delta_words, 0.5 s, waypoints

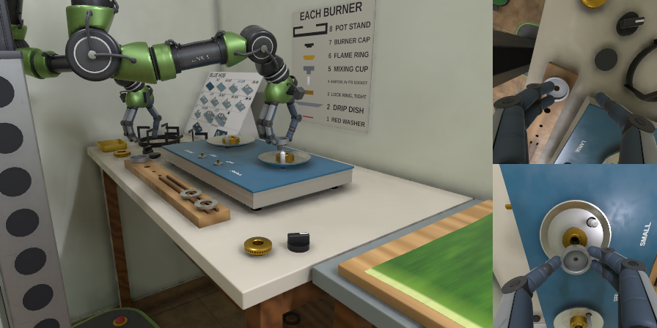R 81 189 919, -1 100 0, -81 0 -58, 39, tips 0 -28 145, 12 27 147, -12 28 146. L -325 216 1136, 1 100 -1, 63 0 78, 60, tips 0 39 146, 12 -38 147, -12 -38 146. Base. Camera 1131, -1 27 96, 100 3 0

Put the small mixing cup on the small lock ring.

R right 5 near 7 tipaway 0 close 15t500510498i500492498m500493498 L left 1 tipaway 0 open 1t500500500i500500500m500500500 B500500500
